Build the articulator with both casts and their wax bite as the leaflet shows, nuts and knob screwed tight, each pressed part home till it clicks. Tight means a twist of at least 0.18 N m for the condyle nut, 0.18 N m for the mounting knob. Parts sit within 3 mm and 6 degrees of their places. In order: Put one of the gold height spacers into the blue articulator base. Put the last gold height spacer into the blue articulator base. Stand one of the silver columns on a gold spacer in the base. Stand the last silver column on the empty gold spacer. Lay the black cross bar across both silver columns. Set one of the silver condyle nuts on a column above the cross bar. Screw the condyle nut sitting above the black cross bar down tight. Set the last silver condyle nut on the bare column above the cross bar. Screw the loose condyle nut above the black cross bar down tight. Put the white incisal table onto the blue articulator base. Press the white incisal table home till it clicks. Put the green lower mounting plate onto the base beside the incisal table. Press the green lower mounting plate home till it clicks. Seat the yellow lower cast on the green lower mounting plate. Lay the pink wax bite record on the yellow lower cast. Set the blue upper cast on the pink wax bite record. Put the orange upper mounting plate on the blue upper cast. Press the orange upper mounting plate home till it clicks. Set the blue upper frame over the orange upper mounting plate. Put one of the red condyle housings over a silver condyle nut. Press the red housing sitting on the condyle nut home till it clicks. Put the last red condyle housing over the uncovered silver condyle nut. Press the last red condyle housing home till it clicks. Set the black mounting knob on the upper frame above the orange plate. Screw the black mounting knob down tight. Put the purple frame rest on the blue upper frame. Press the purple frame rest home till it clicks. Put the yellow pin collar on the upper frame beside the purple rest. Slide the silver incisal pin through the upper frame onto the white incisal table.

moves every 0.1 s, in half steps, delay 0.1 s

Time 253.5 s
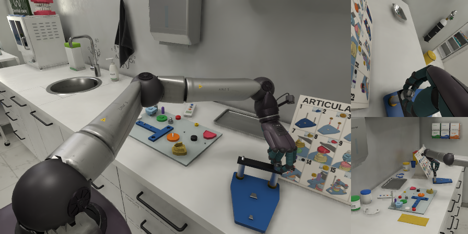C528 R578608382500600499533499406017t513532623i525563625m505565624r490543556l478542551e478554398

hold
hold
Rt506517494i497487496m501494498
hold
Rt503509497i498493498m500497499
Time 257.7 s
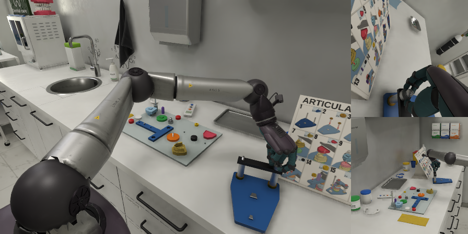C528 R577608382500600499551499414016t509534623i525565625m506563624r490543556l478542551e473552399

R501498499500540500500t515517494i497487496m500496499
R504498502
hold
Rt516517494
hold
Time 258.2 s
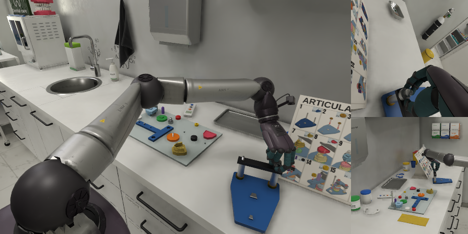C528 R577608381500600499531499405014t510534623i523566625m506561623r490543556l478542551e478554398

hold
Rt503510497i499493498m500498499
Rt493501499i500499500m500499500
Rt493499499i500502500m500502500
Rt495497499i500504500m500504500
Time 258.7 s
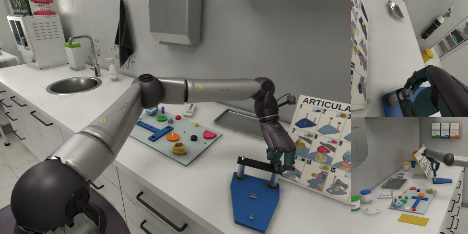C528 R577608382500600499531499405019t512531623i523567626m506563624r490543556l478542551e478554398

Rt499492500i500507500m500508500r500499502l500499501
Rt503491501i500505500m501509501r500496504l501497503
Rt504493501i500502500m501506501r500499505l500499504
Rr500499503l500499503
R500480497t502499501r500501505l501500505
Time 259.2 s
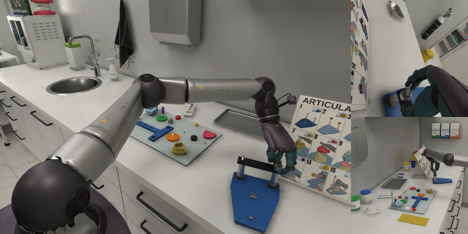C528 R577608382500600499531499405036t514522624i523573625m506573625r490541560l478540555e478554398

R500444497
R483420517501490499500l501500504e477464501
R453416555503472500500r500500502l500500502e436454512
R419432596500450500500t501498500i501501500m500501500e389458523
R396456624500436500500r500499501e357460522
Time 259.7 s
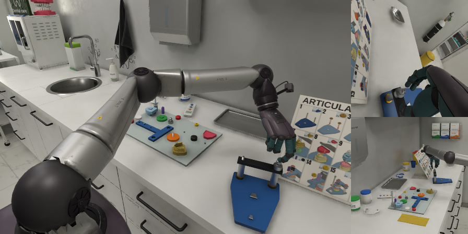C528 R572596388500600500542500409036t515521625i523573625m507573625r490541565l479539559e470548399

R385476636500426500500r500499501e347470518
R382490642500424500500e349476508
R382500642500422500500e358482500
R381506643500422500500
R381510643500422500500
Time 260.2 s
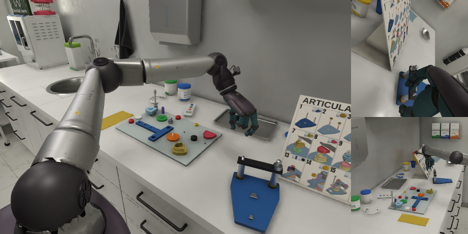C528 R550594416500600499580499440039t515520625i524574625m507574625r490540566l479539560e442543401

R381514643501422499500
R382516642501422499500e405486477
R382520642501420499500
R382524642500420500500
R382528642500420500500
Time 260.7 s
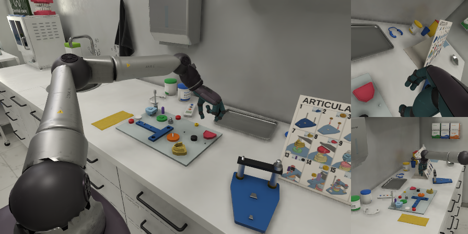C528 R530597441501600500599499484039t515520625i524574625m507574625r490540566l479539560e427540398

R384530640501422499500e461490483
R382536639501422499500e472496490
R384542637501422499500e485500495
R385550636500422500500e500506503
R394558628500426500500
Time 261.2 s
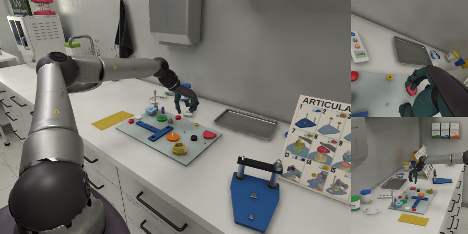C528 R505605471502600500591499541039t515520625i524574625m507574625r490540566l479539560e419538395

R405568613503434500500
R428560585503450500500
R457540551
hold
hold
